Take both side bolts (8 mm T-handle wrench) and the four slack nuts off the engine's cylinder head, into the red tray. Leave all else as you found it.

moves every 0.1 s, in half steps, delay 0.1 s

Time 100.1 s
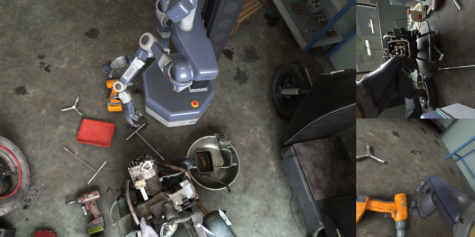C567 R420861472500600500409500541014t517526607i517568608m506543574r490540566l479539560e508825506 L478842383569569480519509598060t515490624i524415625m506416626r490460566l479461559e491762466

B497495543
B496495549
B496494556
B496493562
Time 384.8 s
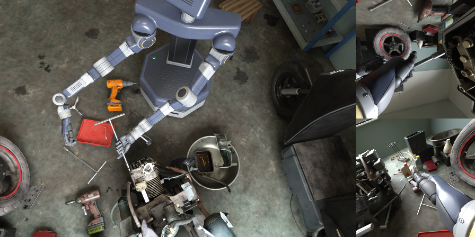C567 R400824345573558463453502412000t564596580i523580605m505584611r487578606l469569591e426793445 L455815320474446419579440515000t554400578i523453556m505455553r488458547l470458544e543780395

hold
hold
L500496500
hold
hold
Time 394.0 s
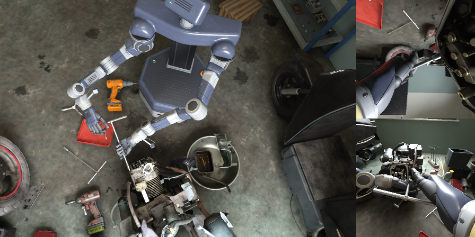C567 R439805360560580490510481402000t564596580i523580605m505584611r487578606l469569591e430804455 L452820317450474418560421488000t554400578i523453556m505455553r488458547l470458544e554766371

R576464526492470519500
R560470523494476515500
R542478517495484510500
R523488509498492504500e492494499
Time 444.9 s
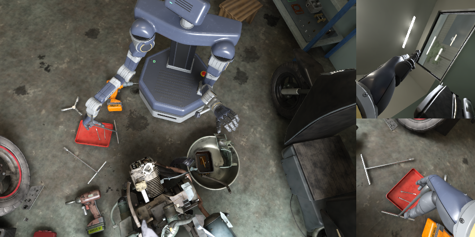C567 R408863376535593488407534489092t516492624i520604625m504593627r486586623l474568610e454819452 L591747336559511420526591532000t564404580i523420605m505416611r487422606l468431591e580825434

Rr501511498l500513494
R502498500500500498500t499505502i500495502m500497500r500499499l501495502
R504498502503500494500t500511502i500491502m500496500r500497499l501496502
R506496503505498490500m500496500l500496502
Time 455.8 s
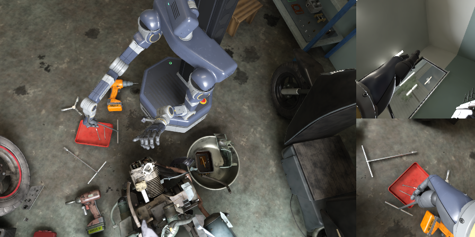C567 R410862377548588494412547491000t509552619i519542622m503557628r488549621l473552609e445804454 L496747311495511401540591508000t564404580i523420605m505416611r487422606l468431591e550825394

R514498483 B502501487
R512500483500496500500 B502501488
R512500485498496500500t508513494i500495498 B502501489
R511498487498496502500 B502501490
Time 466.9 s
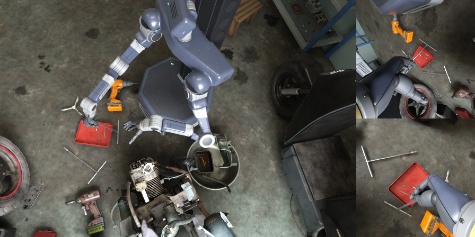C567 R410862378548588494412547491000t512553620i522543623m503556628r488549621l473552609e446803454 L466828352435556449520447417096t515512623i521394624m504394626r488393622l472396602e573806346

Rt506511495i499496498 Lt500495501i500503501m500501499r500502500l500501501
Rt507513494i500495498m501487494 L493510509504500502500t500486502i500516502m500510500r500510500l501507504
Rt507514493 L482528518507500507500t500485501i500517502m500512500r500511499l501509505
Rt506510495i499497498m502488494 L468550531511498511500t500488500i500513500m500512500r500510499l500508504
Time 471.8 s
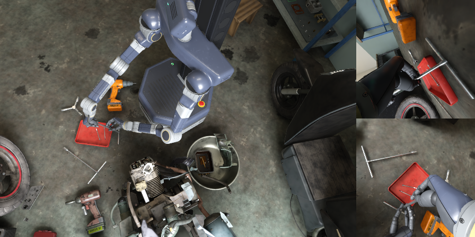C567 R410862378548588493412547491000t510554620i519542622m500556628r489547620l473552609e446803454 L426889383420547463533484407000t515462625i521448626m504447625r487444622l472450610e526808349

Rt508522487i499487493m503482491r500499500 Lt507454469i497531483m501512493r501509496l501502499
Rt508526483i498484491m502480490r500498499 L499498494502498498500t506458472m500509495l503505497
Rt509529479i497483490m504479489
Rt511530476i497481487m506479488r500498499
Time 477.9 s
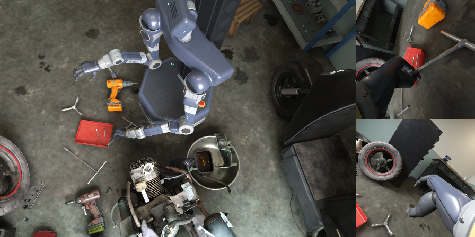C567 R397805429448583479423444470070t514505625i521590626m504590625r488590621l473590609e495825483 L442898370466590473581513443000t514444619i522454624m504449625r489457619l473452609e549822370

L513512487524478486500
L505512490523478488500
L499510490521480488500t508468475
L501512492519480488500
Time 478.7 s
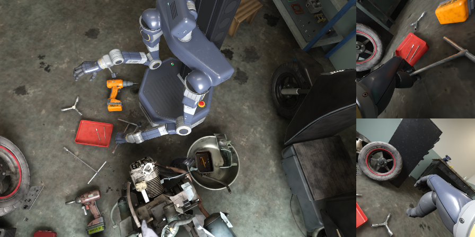C567 R397805429448583479423444470070t514505625i521590626m504590625r488590621l473590609e495825483 L445904367488599495596510473000t514444619i522454624m504449625r489457619l473452609e545821368

L500500498504496498500
hold
L500498500
hold
hold
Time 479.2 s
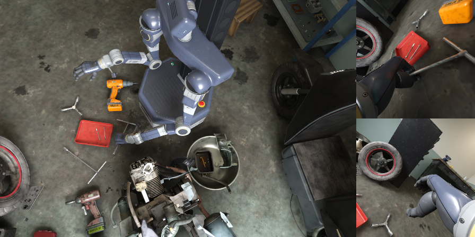C567 R397805429448583479423444470070t514505625i521590626m504590625r488590621l473590609e495825483 L445904367489599498596510476000t514444619i522454624m504449625r489457619l473452609e543821367

hold
hold
L502498498
hold
L500498500
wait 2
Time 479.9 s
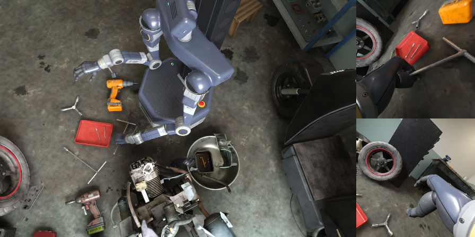C567 R397805429448583479423444470070t514505625i521590626m504590625r488590621l473590609e495825483 L445904367489599498596510476000t514444619i522454624m504449625r489457619l473453609e543821367

L500502500
L500504500
L500504500
L500504500t506475483i496520489m500510494
Lt502491495i498507497m500504498
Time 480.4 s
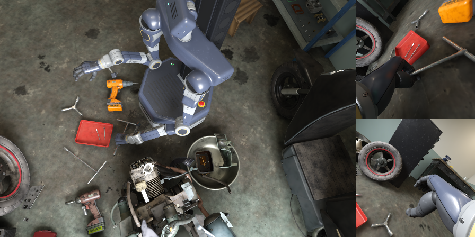C567 R397805429448583479423444470070t514505625i521590626m504590625r488590621l473590609e495825483 L445905367489599498596510476000t514444619i522454624m504449625r489457619l473453609e543821367

Lt501501500i500499500m500499500r500499500l500499500
Lt501502500i500498500m501498500r500498500l500498500
Lt501503501i500498500m501497500r500496500l499496500
Lt501505501i500496500m501496500r500495500
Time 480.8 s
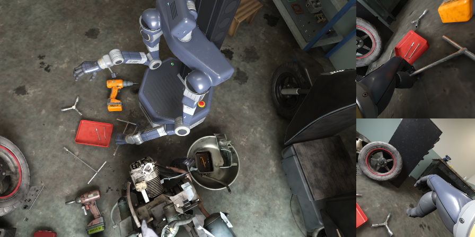C567 R397805429448583479423444470070t514505625i521590626m504590625r488590621l473590609e495825483 L445906367489599498596510476000t514445619i522452625m503448625r489456619l473452609e543821367

Lt501522504i501485501m500489500r500488501l499482500
Lt501539504i502479502m499482500r499477503l501472499
Lt501546504i501476503m500486501l500482500
Lt501524503i499483502m501490501r499487501l501491500
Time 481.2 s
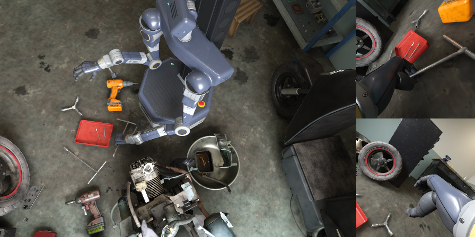C567 R397805429448583479423444470070t514505625i521590626m504590625r488590621l473590609e495825483 L445906367489599498596510476004t513459620i523443624m503438624r489441620l472433609e543821367

Lt500502501i498494500r499494500l500499501
Li499499500
Lt500495501l500501500
Lt501498501i499501500
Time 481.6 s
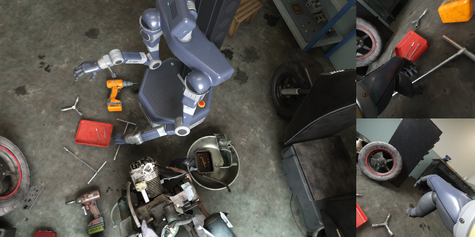C567 R397805429448583479423444470070t514505625i521590626m504590625r488590621l473590609e495825483 L445906367489599498596510476039t514481623i522427626m504428625r487428621l473424609e543821367

hold
hold
L500498500
L500490500
L500480502
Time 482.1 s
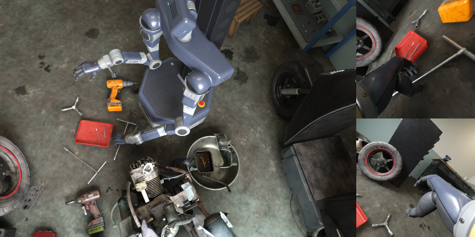C567 R397805429448583479423444470070t514505625i521590626m504590625r488590621l473590609e495825483 L445906367489599498596510476036t515479624i521428626m504428625r487427621l473425609e543821367

L503472508500500498500
L506470519501498494500
L510474533503498490500
L513484548504498486500
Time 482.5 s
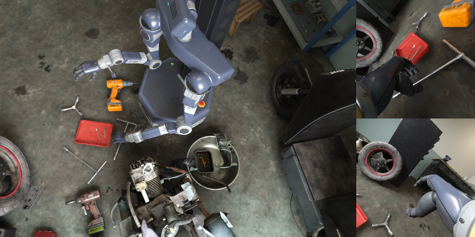C567 R397805429448583479423444470070t514505625i521590626m504590625r488590621l473590609e495825483 L446900369491600498597508476036t515479624i521428626m504428625r487427621l473425609e546822370

L512490542503496488500
L509494531501498492500
L504496517500500496500
hold
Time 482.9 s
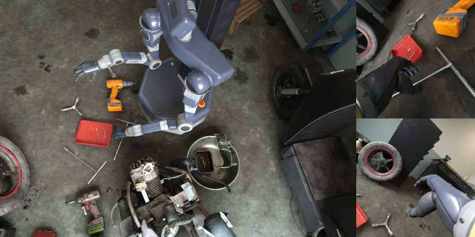C567 R397805429448583479423444470070t514505625i521590626m504590625r488590621l473590609e495825483 L448898377499600500598501478036t515479624i521428626m504428625r487427621l473425609e547823374

hold
hold
Lt500503501i500495501m500504498r500501500
Lt499513502i498484502m501517487r501511495l501506499
Lt500524500i496474499m501526469r502529475l503522490
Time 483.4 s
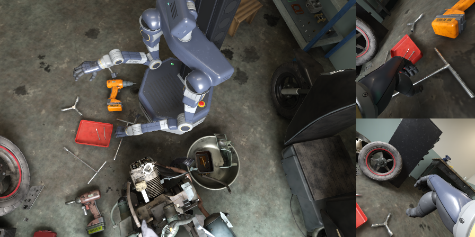C567 R397805429448583479423444470070t514505625i521590626m504590625r488590621l473590609e495825483 L449898378500600500598500478039t515481625i521424627m504431624r487428621l473426609e547823374

Lt500527498i495474497m502522461r502531456l506535470
Lt500520497m501510469r502516459l504525459
Lt500510498m501501483r501504476l501510465
Lm500500492l500501482
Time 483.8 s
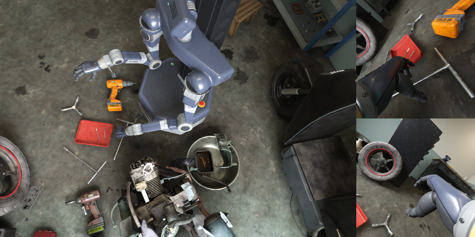C567 R397805429448583479423444470070t514505625i521590626m504590625r488590621l473590609e495825483 L449898378500600500598500478070t515511623i516396624m506457580r490460574l478461571e547823374

Lm500500496r500500494l501499493
Ll501500498
Lr500499497
hold
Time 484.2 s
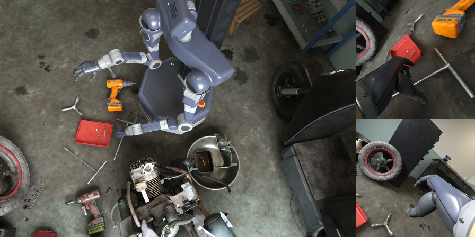C567 R397805429448583479423444470070t514505625i521590626m504590625r488590621l473590609e495825483 L449898378500600500598500478071t515512623i515395624m506456575r490460566l479461560e547823374

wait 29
Lt500498501i499505502
Lt500490501i499516499
Lt500488501i500517497
Lt500487501i500511494
Li501511484
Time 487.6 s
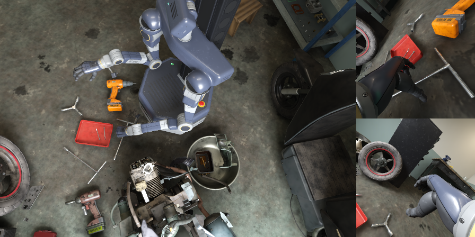C567 R397805429448583479423444470070t514505625i521590626m504590625r488590621l473590609e495825483 L449898378500600500598500478056t515505624i515411623m506456575r490460566l479461560e547823374

Li501511486
Lt500500497i501510491
Lt500496492i501510498
Lt501490485i501505500
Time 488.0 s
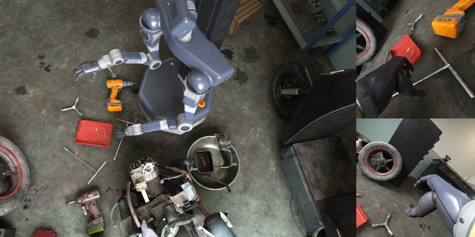C567 R397805429448583479423444470070t514505625i521590626m504590625r488590621l473590609e495825483 L449898378500600500598500478040t515496625i516425608m506456575r490460566l479461560e547823374

Lt501489484i501505500
Lt500490489
Lt501491496
Lt501493499
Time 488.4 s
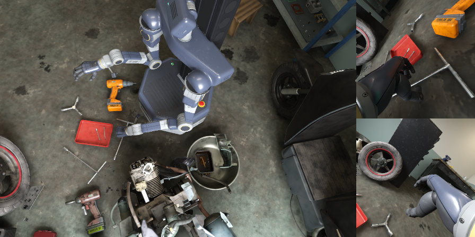C567 R397805429448583479423444470070t514505625i521590626m504590625r488590621l473590609e495825483 L449898378500600500598500478024t516483608i517432608m506456575r490460566l479461560e547823374

Lt501496499i501507498m500500499r500500499l500500499
Lt500503500i499500500r500500499
Lt500497500i499498500r499500500
Lt500490497i501506497m500500499r500500499l500500499
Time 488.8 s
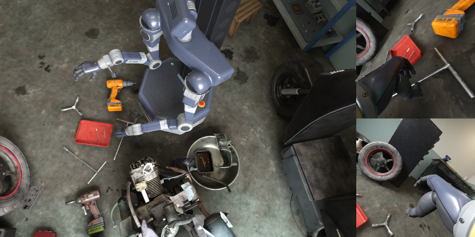C567 R397805429448583479423444470070t514505625i521590626m504590625r488590621l473590609e495825483 L449898378500600500598500478016t517477606i518436607m506456574r490460566l479461559e547823374

L500506500t500499500i500499500m500500501r500500501l500500501
L500516502t500500501m500500501l500500501
L500530502500502500500t500502501r500500501
L500540504500504500500
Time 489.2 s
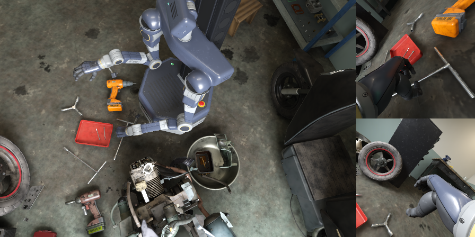C567 R397805429448583479423444470070t514505625i521590626m504590625r488590621l473590609e495825483 L449900378500600500598500478013t517474606i518434607m506457574r490460566l478461560e546823374

L500540502500504500500
L500534502
L500526500
L502520500
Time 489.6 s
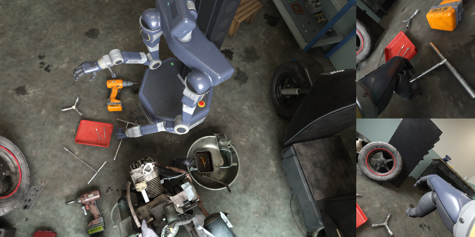C567 R397805429448583479423444470070t514505625i521590626m504590625r488590621l473590609e495825483 L448908379500600500597500476013t517473606i517433607m506457574r490460566l478461560e542822370

L500514500
L500508500
L500504500
hold
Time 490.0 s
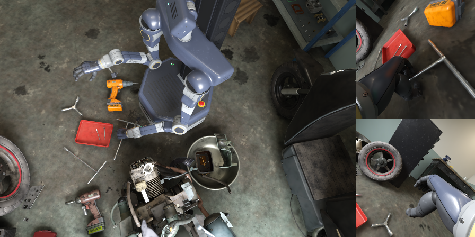C567 R397805429448583479423444470070t514505625i521590626m504590625r488590621l473590609e495825483 L448912379500600500597500476013t517473606i518433607m506457574r490460566l478461560e540821369

hold
Lt500495500i500504501
hold
Li500504501
Li500505500
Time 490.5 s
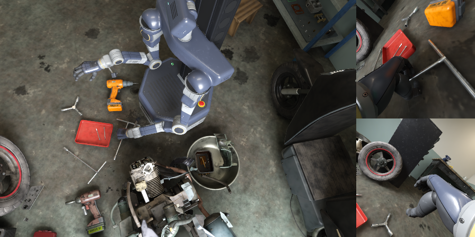C567 R397805429448583479423444470070t514505625i521590626m504590625r488590621l473590609e495825483 L448912379500600500597500476009t517470606i518435607m506457574r490460566l478461560e539821369

Lt500499500
Lt500498500i500505500
Lt500497500i500505500
hold
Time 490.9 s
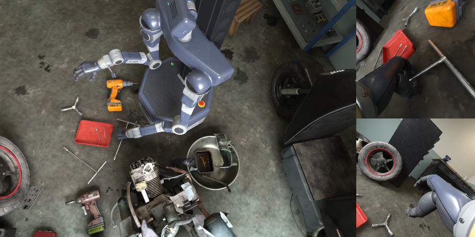C567 R397805429448583479423444470070t514505625i521590626m504590625r488590621l473590609e495825483 L448912379500600500597500476005t517468606i518439607m506457574r490460566l478461560e539821369

Lt501497500i501505500
Li500500501
Lt500498500i500499500
Lt499500500
Lt500501499i500503499m500500499r500500499l501500499
Lt501498498i501506498m500500497r500500497l501500497
hold
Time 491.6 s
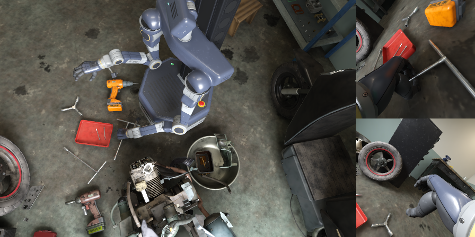C567 R397805429448583479423444470070t514505625i521590626m504590625r488590621l473590609e495825483 L448912379500600500597500476001t517464606i518441607m506456574r490460566l479461560e539821369

Lm500500497r500500497l501500497
Lm500500497r500500497l501500497
Lt500497499m500500497r500500497
Lm500500497r500500497l500500498
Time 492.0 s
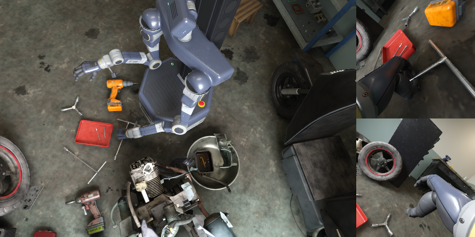C567 R397805429448583479423444470070t514505625i521590626m504590625r488590621l473590609e495825483 L448912379500600500597500476000t518464605i519443607m506456569r490460562l479461555e539821369

L504500500t500495498i501506498m500500497r500500497l500499498
L504498500t501491495i502510495m500500497r500499498
L502494500t501490495i502511495m500500497r500499498l500499498
L500488500t501489495m500499498
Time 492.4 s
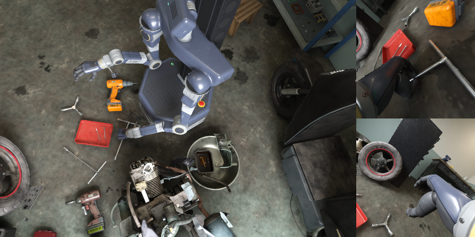C567 R397805429448583479423444470070t514505625i521590626m504590625r488590621l473590609e495825483 L449912379500600500597500476000t518463605i520444607m506456565r491460559l479460553e540821369

L498482500t501489494m500499498r499499498l500499499
L498474500t501488494i500511494l500499499e512500497
L498464500i500512493r500499499
L500452502500502500500
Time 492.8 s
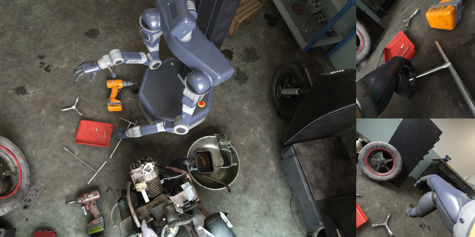C567 R397805429448583479423444470070t514505625i521590626m504590625r488590621l473590609e495825483 L449908379500600500597500476000t516462606i520445608m506455563r490459557l478459551e542822370

L500448502r500498499
L500448500500500500500
L500454498
L500464498
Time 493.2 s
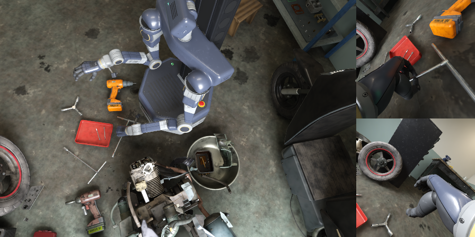C567 R397805429448583479423444470070t514505625i521590626m504590625r488590621l473590609e495825483 L449897379500600500597500475000t517462606i519445608m506455563r490457556l478459551e546823372

L500476500
hold
hold
hold
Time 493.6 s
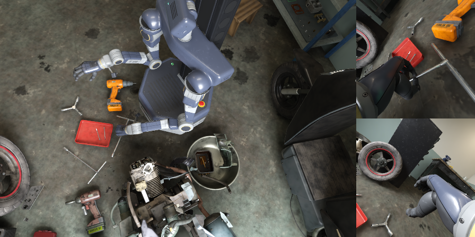C567 R397805429448583479423444470070t514505625i521590626m504590625r488590621l473590609e495825483 L448893379500600500597500475000t517462606i519445608m506455563r490457556l478459551e548823374

hold
L498482500
L496462500
L494442499
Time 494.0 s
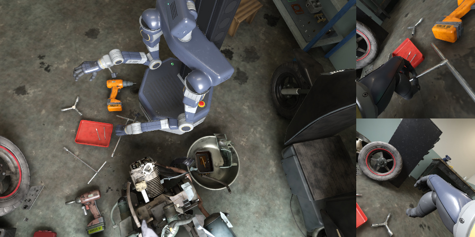C567 R397805429448583479423444470070t514505625i521590626m504590625r488590621l473590609e495825483 L448891379500600500597500475000t517462606i519445608m506455563r490457556l478459551e548823374

L494430497
L492422497
L492424499
L492438499
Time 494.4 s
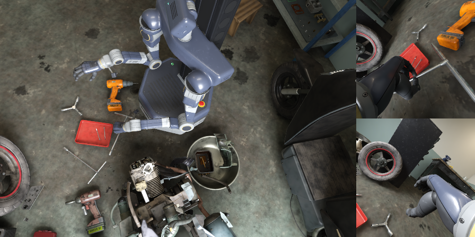C567 R397805429448583479423444470070t514505625i521590626m504590625r488590621l473590609e495825483 L447876378500600500597500475000t517462606i519445608m506455563r490457556l478459551e548823374

L496456500
L498476500
hold
L500496500
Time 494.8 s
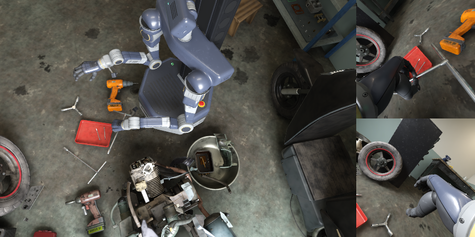C567 R397805429448583479423444470070t514505625i521590626m504590625r488590621l473590609e495825483 L446868378500600500597500475000t517462606i519445608m506455563r490457556l478459551e547823372

hold
Lt503488494
B501501494
B503503484
B506506472
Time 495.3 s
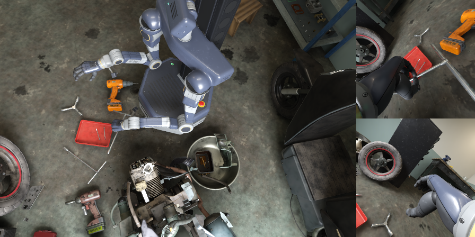C567 R397805429447583479423444470070t514505625i521590626m504590625r488590621l473590609e496825483 L445868378500600500597500475000t517462606i519445608m506455563r490457556l478459551e547823372

B508508462
B510509452
L500498500 B511511444
B513512436
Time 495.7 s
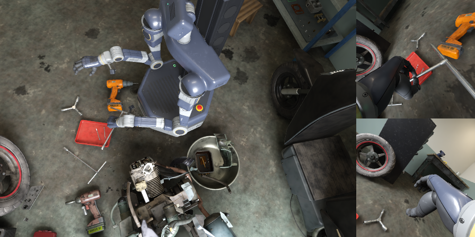C567 R395805441445583485420444479070t514505625i521590626m504590625r488590621l473590609e499825483 L437868385500600500593500464000t518462606i519445608m506455563r490457556l478459551e538823367

B515513430
B516514426
B516514423
B516514422
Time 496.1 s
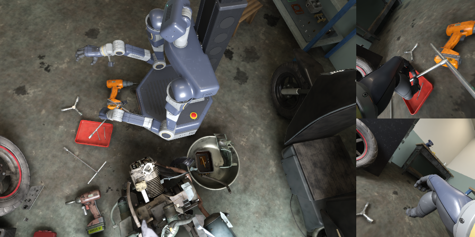C567 R395805463444583497418444496070t514505625i521590626m504590625r488590621l473590609e505825482 L424868399500600500584500446000t518462606i519445608m506455563r490457556l478459551e519823361

B516514423
B515514425
B514513429
B513512435
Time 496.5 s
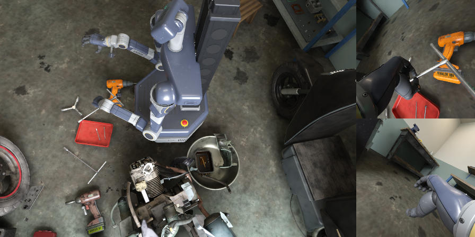C567 R400805487445583510419444515070t514505625i521590626m504590625r488590621l473590609e512825480 L414868418500600500569500427000t518462606i519445608m506455563r490457556l478459551e497823359

R502500500 B512511442
B510510451
B508508460
B506506470
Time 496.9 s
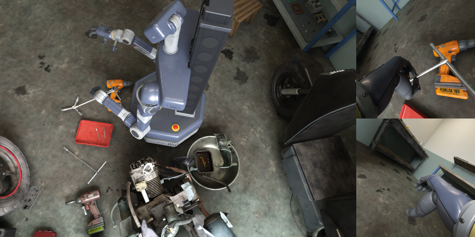C567 R408806504447583520423444530070t514505625i521590626m504590625r488590621l473590609e516825477 L409868434500600500555500416000t518462606i519445608m506455563r490457556l478459551e480823361

B504503481
hold
hold
hold
